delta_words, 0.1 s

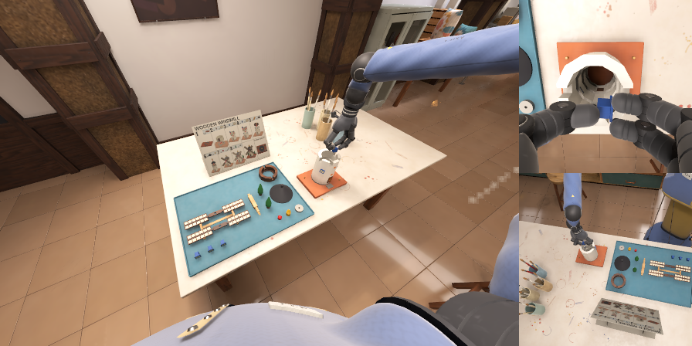R 371 544 669, 0 100 -1, 92 1 39, 11, tips 0 -18 158, 15 15 160, -15 16 160. Base. Head -3 47. Camera 784, 0 74 68, 100 0 0

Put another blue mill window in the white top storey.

R right 24 down 12 away 18 ccw 3 close 11t500506497i500494497m500495498 B500500500 E501500
